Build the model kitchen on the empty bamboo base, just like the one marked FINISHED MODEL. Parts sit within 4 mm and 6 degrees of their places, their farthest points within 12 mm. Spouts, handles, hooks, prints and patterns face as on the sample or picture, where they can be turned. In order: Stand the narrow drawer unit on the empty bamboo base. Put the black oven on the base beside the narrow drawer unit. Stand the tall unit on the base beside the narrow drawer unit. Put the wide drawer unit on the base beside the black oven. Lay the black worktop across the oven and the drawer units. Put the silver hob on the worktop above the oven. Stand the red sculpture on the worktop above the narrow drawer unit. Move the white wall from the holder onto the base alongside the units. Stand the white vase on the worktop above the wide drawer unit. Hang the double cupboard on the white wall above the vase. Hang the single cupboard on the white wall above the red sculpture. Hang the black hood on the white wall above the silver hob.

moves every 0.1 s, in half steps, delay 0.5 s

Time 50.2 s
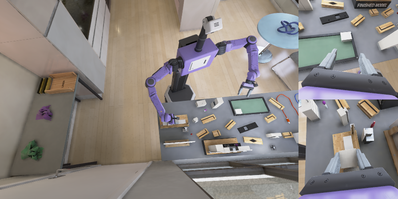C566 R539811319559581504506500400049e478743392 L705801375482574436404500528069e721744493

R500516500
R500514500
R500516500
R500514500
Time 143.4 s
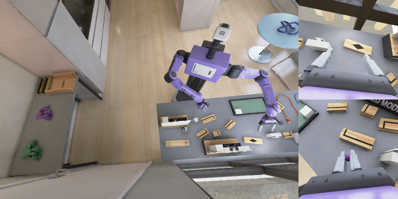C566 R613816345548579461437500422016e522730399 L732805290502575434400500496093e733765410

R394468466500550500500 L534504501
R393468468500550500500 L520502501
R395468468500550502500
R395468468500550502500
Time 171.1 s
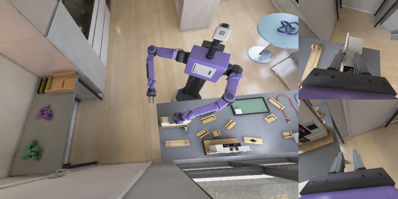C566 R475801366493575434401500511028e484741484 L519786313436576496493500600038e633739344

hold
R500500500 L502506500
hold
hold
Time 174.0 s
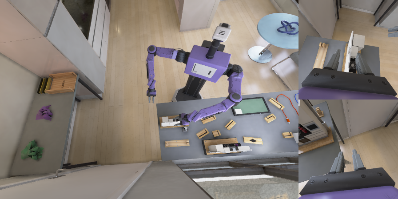C566 R475801367493575434401500511028e484741484 L530777306436577498496500600049e642735341

L614564507500510498500
L593584513
L559596512
L527596510
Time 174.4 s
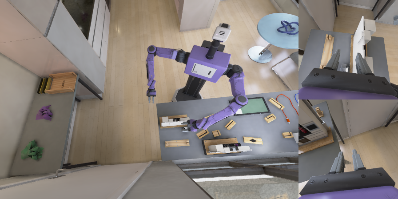C566 R475801366493575434401500511028e484741484 L547783297436577502503500600049e653739337

L501576506
L490552503
L488528502
L492514501
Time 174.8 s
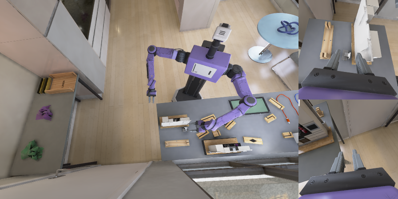C566 R475801366493575434401500511028e484741484 L565793298436577505508500600049e671743337

L496506501
hold
hold
hold
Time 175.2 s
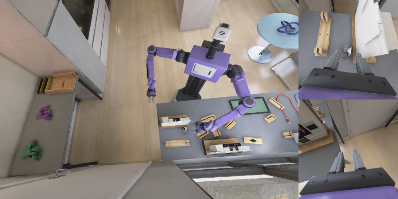C566 R475801366493575434401500511028e484741484 L566805299437577506508500600049e673749337

L488518500500500502500
L475534503
L463554503
L459560503
L465554503
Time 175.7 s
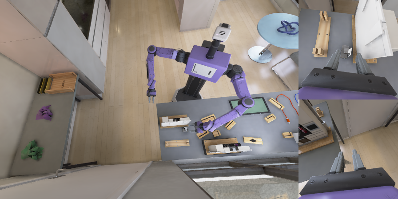C566 R475801366493575434401500511028e484741484 L565806299437577505508500600049e672750337

L473542504
L484526502
L490516503
L496508499
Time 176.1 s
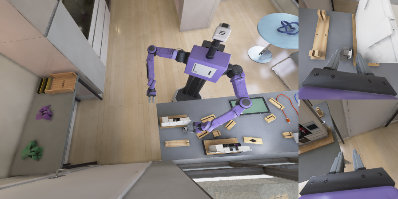C566 R475801366493575434401500511028e484741484 L562812299436577506508500600049e668752337

hold
hold
hold
L500498500500500502460
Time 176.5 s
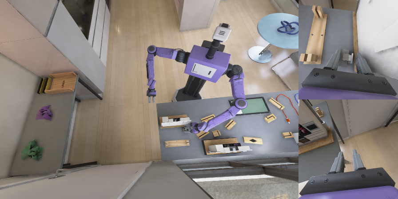C566 R475801366493575434401500511028e484741484 L557819299436577506508500600049e663756338

L500498500500500502460
L500500500500500500468
hold
L500496500
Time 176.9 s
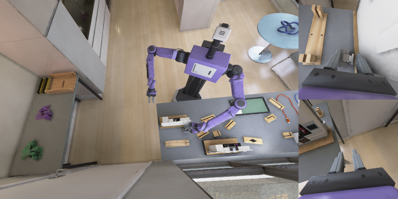C566 R475801366493575434401500511028e484741484 L557819299436577505508500600049e662757338

L502474500
L504448499500498500500
L523418495500488500500
L545402492500478500500
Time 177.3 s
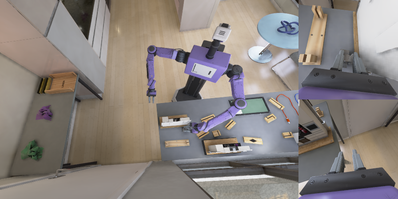C566 R475801366493575434401500511028e484741484 L557819299436577505508500600029e662757338

L570402489500464500500
L587412485500456500500
L595430484500452500500
L597444483502450500500
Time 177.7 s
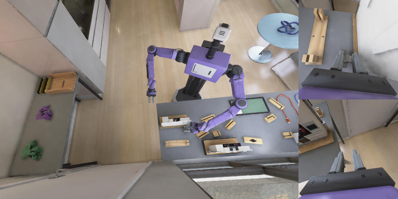C566 R475801366493575434401500511028e484741484 L557815299436577505507500600029e663755338

L597454483500448500500
L599460483500448500500
L599462483500448500500
L601464483500448500500
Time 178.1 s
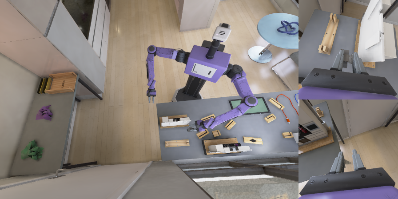C566 R475801366493575434401500511028e484741484 L568800297436577492488500599029e675746338

L601464483500448500500
L603464484500446500500
L603464482500446500500
L603464484500446500500
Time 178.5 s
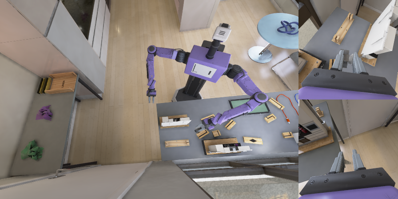C566 R475801366493575434401500511028e484741484 L583792295441577475461500592029e690739342

L605466484500448500500
L605466484500448500500
L605464484500448498500
L605464484500446498500
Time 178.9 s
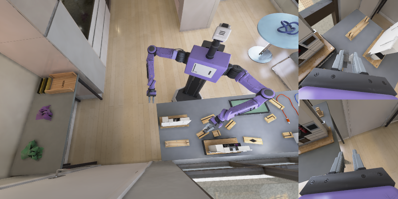C566 R475801366493575434401500511028e484741484 L600786292450576459436500577029e702736348

L605464486500446498500
L607464486500446498500
L607464488500448498500
L607466488500448500500
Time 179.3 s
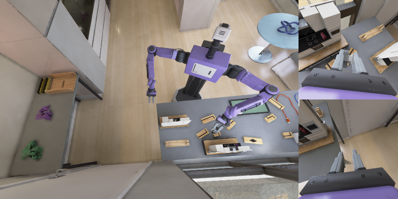C566 R475801366493575434401500511028e484741484 L616781290463576446417500556029e711736354

L607466488502448500500
L607464488502446500500
L609464488502446498500
L608464490500446498500
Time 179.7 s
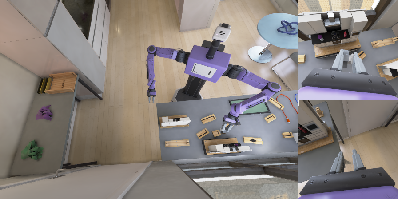C566 R475801366493575434401500511028e484741484 L633775288481576438405500530029e717736360

L608464492500446498500
L608466492500448498500
L602466492500450498500
L596468493500452498500
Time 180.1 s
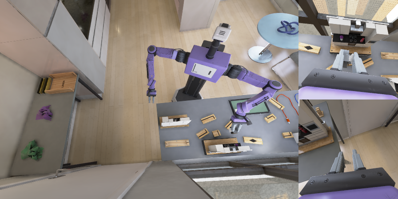C566 R475801366493575434401500511028e484741484 L649769286498576436400499502029e721737364

L575474494500462498500
L555482497502472498500
L534488499502482498500
L520492499
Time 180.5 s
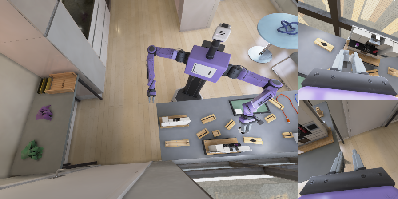C566 R475801366493575434401500511028e484741484 L666764285517576438404499473029e723738367

L510496499500494500500
hold
hold
hold
